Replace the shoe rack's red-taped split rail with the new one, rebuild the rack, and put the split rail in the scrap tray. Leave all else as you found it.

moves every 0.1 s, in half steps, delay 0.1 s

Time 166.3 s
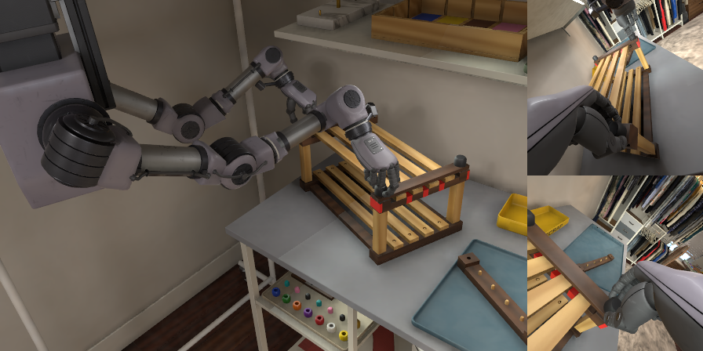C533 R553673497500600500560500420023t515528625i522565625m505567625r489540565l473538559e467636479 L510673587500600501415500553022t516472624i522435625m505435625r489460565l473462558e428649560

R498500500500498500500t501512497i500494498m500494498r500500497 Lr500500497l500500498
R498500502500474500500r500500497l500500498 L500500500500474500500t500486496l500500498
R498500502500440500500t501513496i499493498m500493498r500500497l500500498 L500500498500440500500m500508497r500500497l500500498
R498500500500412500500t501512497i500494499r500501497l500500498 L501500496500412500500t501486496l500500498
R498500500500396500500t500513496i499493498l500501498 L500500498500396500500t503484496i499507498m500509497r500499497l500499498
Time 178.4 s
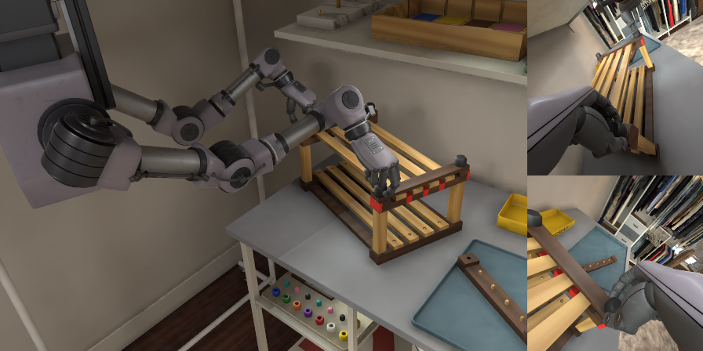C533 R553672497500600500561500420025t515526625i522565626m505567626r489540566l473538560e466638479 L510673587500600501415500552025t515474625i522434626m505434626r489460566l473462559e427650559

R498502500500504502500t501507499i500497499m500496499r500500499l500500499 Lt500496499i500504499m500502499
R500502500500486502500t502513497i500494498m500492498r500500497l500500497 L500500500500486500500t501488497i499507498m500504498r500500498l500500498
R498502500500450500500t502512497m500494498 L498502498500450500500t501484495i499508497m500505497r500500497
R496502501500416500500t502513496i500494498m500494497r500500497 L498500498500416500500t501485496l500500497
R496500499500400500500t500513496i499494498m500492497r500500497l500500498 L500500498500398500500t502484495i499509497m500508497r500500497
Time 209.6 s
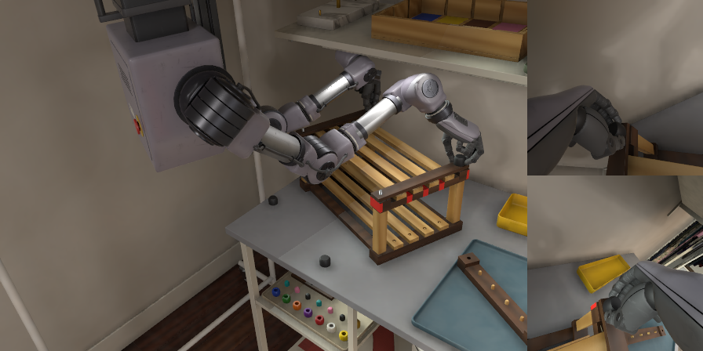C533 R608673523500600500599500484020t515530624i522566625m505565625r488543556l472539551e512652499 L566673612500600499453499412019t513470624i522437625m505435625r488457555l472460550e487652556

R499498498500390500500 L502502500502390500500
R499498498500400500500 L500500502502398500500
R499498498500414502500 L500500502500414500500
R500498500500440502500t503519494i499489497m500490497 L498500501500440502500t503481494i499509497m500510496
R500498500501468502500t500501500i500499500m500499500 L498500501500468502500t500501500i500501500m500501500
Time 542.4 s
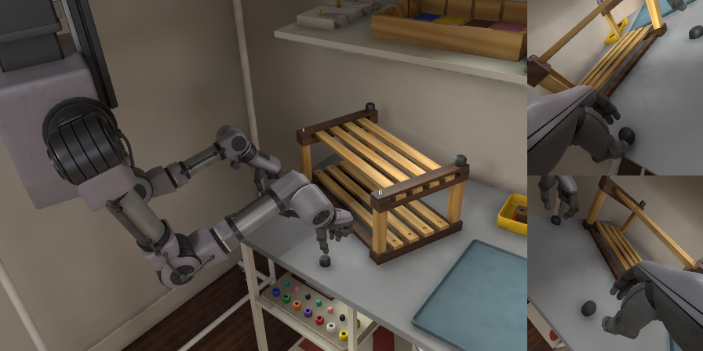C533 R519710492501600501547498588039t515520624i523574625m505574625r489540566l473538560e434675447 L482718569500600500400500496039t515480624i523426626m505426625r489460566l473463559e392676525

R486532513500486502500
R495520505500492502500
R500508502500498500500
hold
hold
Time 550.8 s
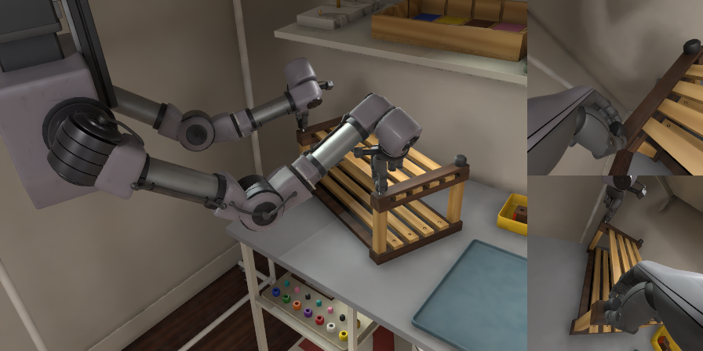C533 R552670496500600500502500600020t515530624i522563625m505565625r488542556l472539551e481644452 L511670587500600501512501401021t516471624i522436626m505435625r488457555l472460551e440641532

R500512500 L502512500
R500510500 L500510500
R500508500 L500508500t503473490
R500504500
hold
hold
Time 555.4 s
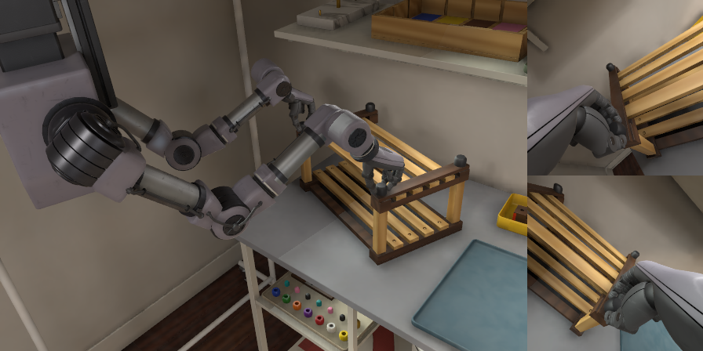C533 R552672497499600501591500541021t514529624i522564625m505566626r489541559l473538555e462657462 L511672587500600501415500447020t516470624i522436625m505434625r489460560l473462554e428655533

R500500502498616500500r500501498l500501498 L498500500498616500500r500499498l500499498
R500500502498614501500 L498500501498612500500
R500500500498600501500 L498500501498600500500
R500500500498584500500t501512496i499493498m500491497r500501499 L498500501498584500500t499487496i500506498m500507497r500499499l500499499
R498500500498552500500t500504499i500498499m500497499r500500501 L498500501498552500500t500495499i500502499m500502499r500500501l500499500
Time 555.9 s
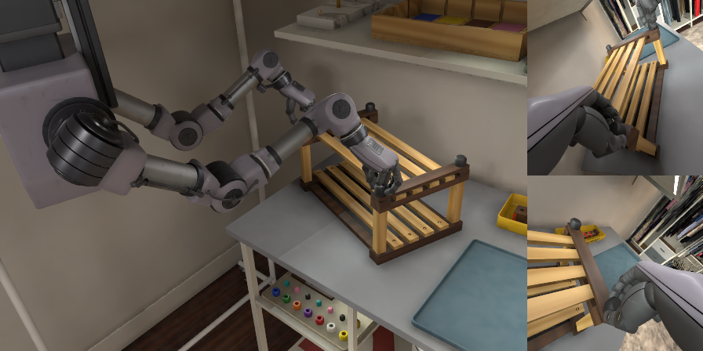C533 R553672497500600501585500448021t516530624i522564625m505566626r488542557l473538552e460649476 L510672587500600501409500540020t516471624i522436625m505434625r488459557l472461552e426651554

R498500500498524501500t499500500i500501500m500501500 L500500500498524500500t500501500i500499500m500499500l500500501
Rt500499500r500499501 Lr500501501l500501501
R498500500500496502500i500501500m500501500 L500500500500496502500t500501500i500499500m500499500
R498500500500464502500t500499500 L500500500500464502500i500499500m500499500
R498502500500430502500t500497500i500503500m500503500 L500500498500430500500t500503500i500497500m500497500
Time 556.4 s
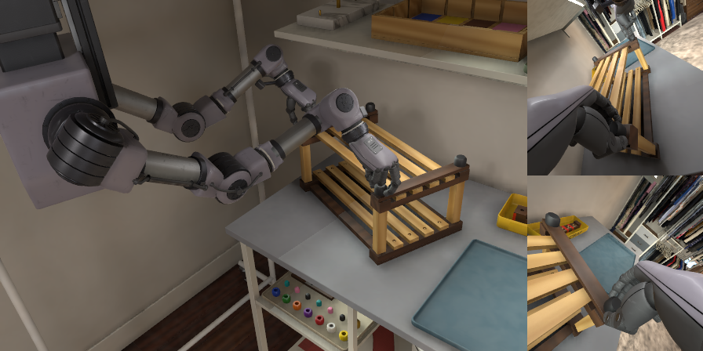C533 R553672497500600500577500437025t516527624i522567625m505568626r488541558l473539552e463645478 L510672587500600501415500552025t517473624i522434625m505432626r488459558l473461553e428647559

R497502497500404500500t500496500i500505500m500504499r500500502l500499502 L499502496500404500500t499504500i501494500m500496500r500500502l500501502
R497500497500392498500m500503499r500499505l500499505 L500502498500392500500t499504500r500501505l500501504
R499498498500386498500i500502500m500501500r500499506 L502500499500386498500t499502500i500497500m500499500r500501506l500501505
R500500498500388500500m500499500r500499505l500500504 L502500499500388498500r500500505
R500498498502386500500r500500503l500500503 L504498499500386500500i500501500r500500503l500500503
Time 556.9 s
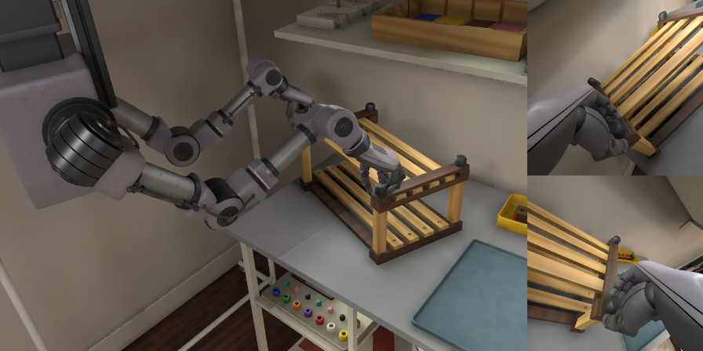C533 R552672497500600500597500523033t515524624i523571625m505572625r489540563l473537557e458656469 L510672587500600500407500464034t516477624i523428625m505429626r489460563l473462557e426656541

R500498498502386500500r500500502 L504500499502386500500
R500498500502388500500 L504498501502388500500r500500501
R500500498501390502500t500501500i500498500m500498500 L504500501502390500500t500498500i500502500m500502500
R501498496501398502500t500504500i499495500m500495500 L504498501502398500500t500495500i500505500m500505500
R501498496502418500500m500495500 L502498500501418502500m500505500
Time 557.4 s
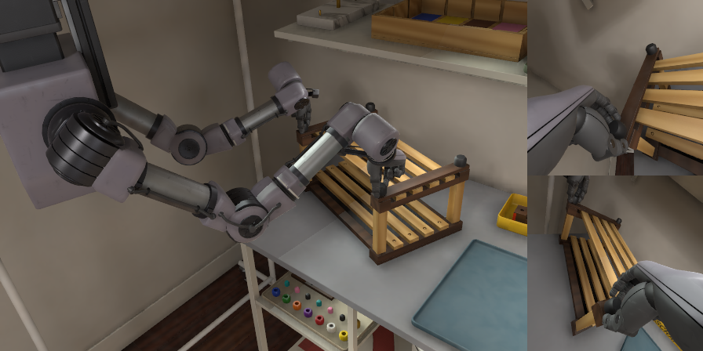C533 R552672496500600499531500595031t516524624i523570625m505570625r489540566l473537559e473653454 L511672587501600500483500402031t515476624i523430625m505430625r489460566l473462559e434649529

R498500500502450500500t499504500i499495500m500495500 L499498504500450502500t500495500i500505500m500506500
Rt499499500i499495500m500501500 Lt500496500i499505500m500501500
R498500500t500501500i500499500m500499500 L498502500500498500500t500499500i500501500m500501500
Rt501508498i500497499m500496498r500500499l500500499 Lt500492498i500503499m500504498r500500499l500500499
R500500498500506502500t501511497i500496498m500494498r500500497l500500497 L500500500500506500500t501487496i500505498m500507497r500500497l500500497
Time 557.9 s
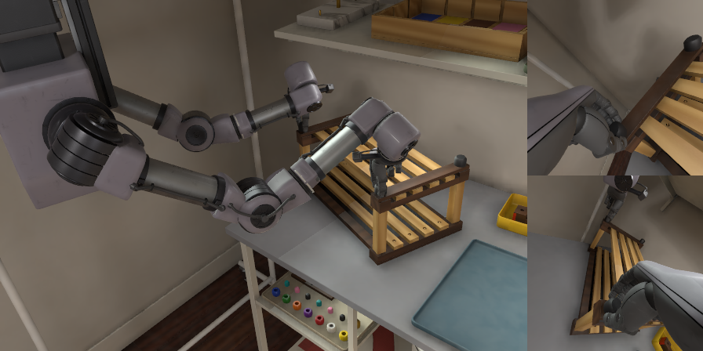C533 R552672496501600500501500600025t515526624i522565626m505567626r489540566l473537559e480646452 L511672587501600500513500401024t515473625i522435626m505433626r489460566l473462559e440641532

R500500500500534502500t501509498 L500500500500534500500t501487496m500507497
R502500500500566500500t501509498i500495499m500494498r500500497 L499500498500566500500t501487496i499507498m500508497r500500497
R500500502500590500500t501511498i500494499m500493498r500500497l500500498 L497500497500590500500r500500497l500500498
R500500502500606500500t501513496i500494498m500492497l500500498 L498500500502606500500t500486496i499508498m500509497l500500498
R500500502500612500500t501515496i499493498m500491497r500500497l500500498 L498500501502610500500t500484496r500500497l500500498
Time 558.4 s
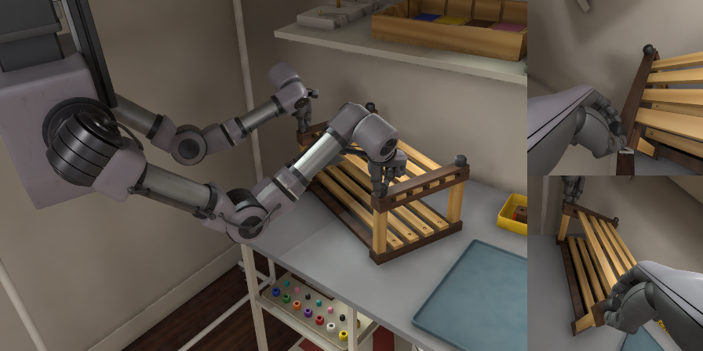C533 R552672496499600500551500586022t515528624i522564625m505566625r489540561l473538556e473653453 L511672587500600500462500408021t516471624i522436625m505435625r489460561l473462556e434649529

R501500502498614500500t502516495i499492497m500490496r500501497l500501498 L496500499500614500500t500482495i499509498m500510497l500499498
R501500502498614500500l500501498 L498500500500614500500r500499497l500499498
R501500502498614500500r500501498l500501498 L498500501500614500500l500499498
R501500502498612500500r500501498l500501498 L498500501500612500500m500510496r500499498l500499498
R501500502498610501500 L498500501498612500500
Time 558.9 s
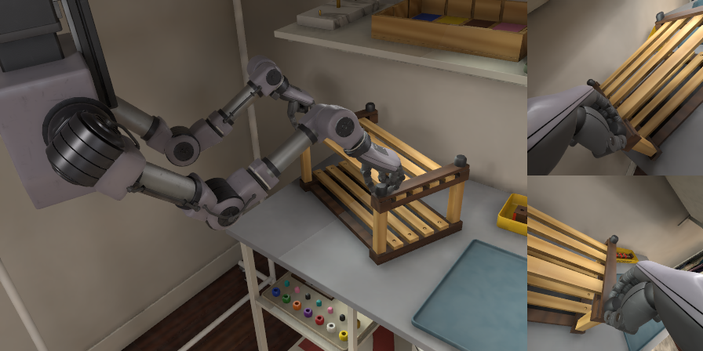C533 R552672497500600502600500499021t515529624i522564625m505566625r488541557l473539553e458656469 L510672587500600501401500486020t516471624i522436625m505435626r488459557l473461553e426656541

R500500502498598501500 L498500501498600500500
R500498500496584499500t501511497i500494499m500493498r500501499l500501499 L498500501498584501500t501486496i500506498m500507497r500499499
R500498500498554500500t500504499i500498499m500497499r500501500l500501500 L498500501498554501500t500495499i500502499m500503499r500499500
R500500500500522502500t499500500i500500499m500501500r500500501l500500501 L500500502498524501500t500501500i500499500m500499500r500500501
R499500498500506502500t500499500i500501500r500499501l500499501 Lr500501501
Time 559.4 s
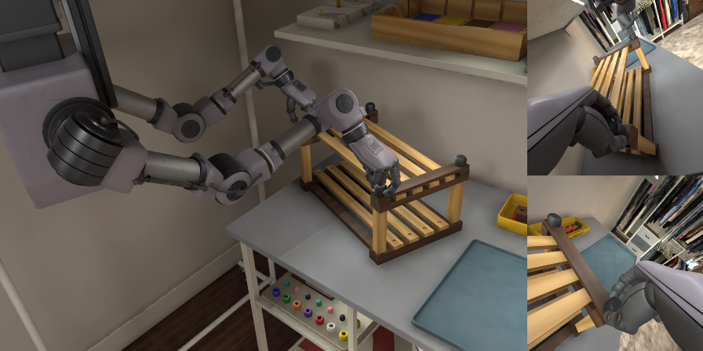C533 R553672497500600501576500434022t515528624i522565625m505567625r488542556l472540551e463645478 L510672587501600501416500555022t516472625i522436625m505434626r488458556l472460551e428648559

R499500498500496500500m500501500 L500500500500494500500t500501500i500499500m500499500
R498500500500464500500t500499500i500501500 L499500498500464500500m500499500
R498500500500430502500t500497500i500503500m500503500 L501502496498430500500t499503500i500497500m500497500
R499502498500404500500 L501502496498404500500t499505500i501494500m500495500r500501502l500501503
R499500498500394498500 L502500499500394500500i500495500r500501505l500501504
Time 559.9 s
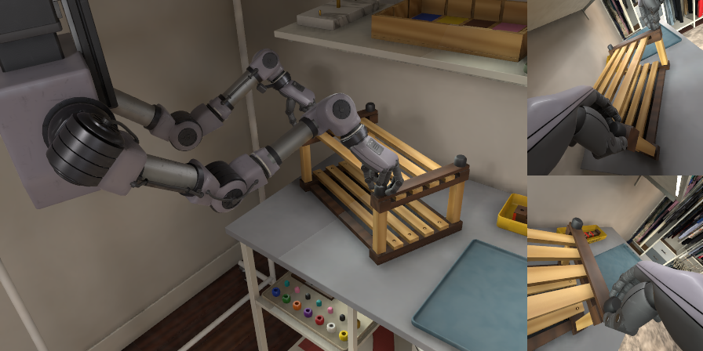C533 R552672497499600500593501463028t515526624i522568625m505569625r488541557l473539552e460649476 L510672587500600500403500524028t515475625i522433625m505431626r488459557l472460552e426652555

R498500500500390498500i500501500r500499504l500499503 L502500499500388500500t500502500m500499500r500501506l501502505
R498498500500386500500t500499500i500502500r500499505l500499505 L502500499500386500500r500500506l500501504
R499498498500386500500r500499506 L502500499502386500500m500501499l500501504
R500498498502384500500t500499500r500500505l500500504 L504500501502384500500
R500500498502386500500r500500504 L504500501502386500500r500500501
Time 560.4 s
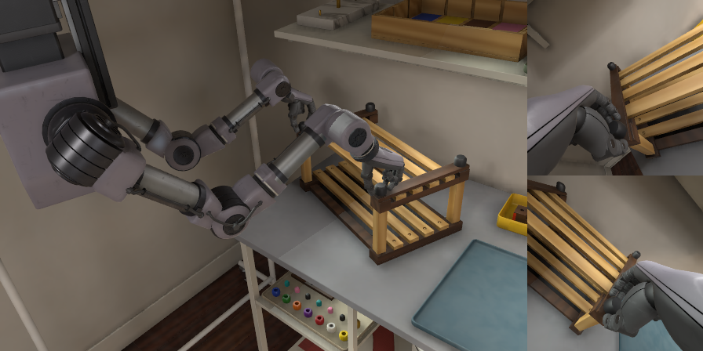C533 R552672497500600499579500561032t515524624i523570625m505571625r489540563l473538557e462657463 L511672587501600499430500429034t515478625i523429625m505429625r489460565l473463558e428655533

R500498498502390500500t500501500i500499500m500498500l500500502 L504498501502390500500t500497500i500502500m500502500
R500498498501400502500t500505500i500496500m500495500 L504498501502400500500t500494500i499506500m500505500
R500498498501416502500t500508500i499492500m500495500 L502498500501416502500m500508500
R500500498501446502500t500504500i500496500m500494499 L500498502500448502500t500495500i499506500m500505500
R500500498501476502500t500498500m500499500 L500500502500476500500t500499500m500499500
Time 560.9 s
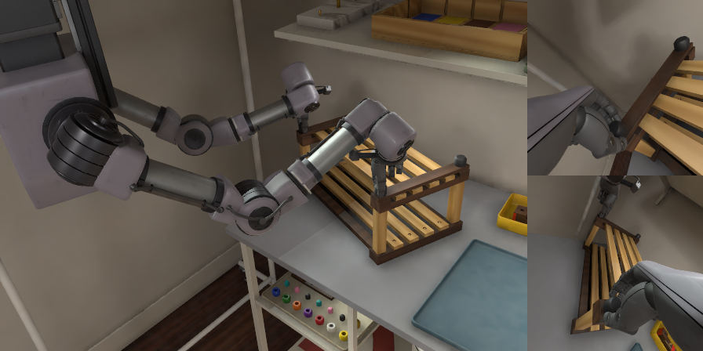C533 R552672496501600500504500600024t515527624i522566625m505567626r489540566l473538559e479647452 L511672587501600500510500400025t515473625i522434626m505434626r489460566l473463559e439643531

Rt500506498i500498499m500496498 Lt501492498i500503499m500502499
R498500500500506500500t501514496i500494498m500494497r500500497l500500498 L500500500500504500500t501486496i500505498m500506497r500500497l500500498
R498500500500536500500t501519495i499492498m500491497 L498500500500536502500t501489497i500504499m500505498
R500500502500570500500m500491497r500500497l500500497 L499500498500570502500t501488497i500505499m500506498r500500497l500500497
R500500502500596500500m500490497r500500497 L499500498500596500500i500506498r500500497
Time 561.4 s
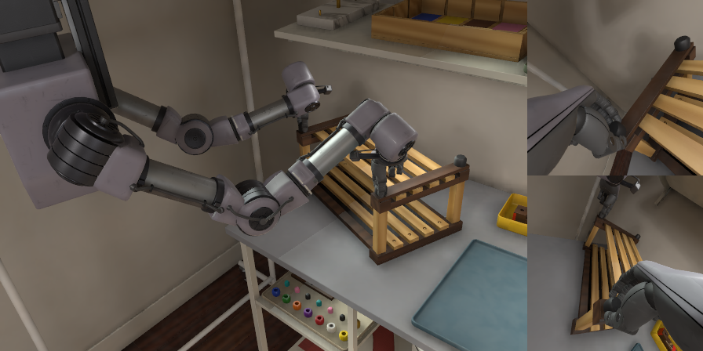C533 R552672496500600500516500599022t515529624i522566625m505566625r489540563l473538557e479647451 L511672587500600500498500400022t516471624i522435625m505434625r489460563l473463558e439643531

R500500502500608500500i499492498l500500498 L498500500500608500500t500486496i499507498m500507498l500500498
R499500504500612500500r500500497l500500498 L496500501502610499500t501484495i499508497m500508497r500500497l500500498
R501500502498614500500t503516495m500490496r500501497l500500498 L496500501502614499500t501482495r500499497l500500498
R501500502498614500500 L498500501500616500500m500508497l500499498
R501500502498612500500r500501497l500501498 L500500500500614500500r500499497l500499498
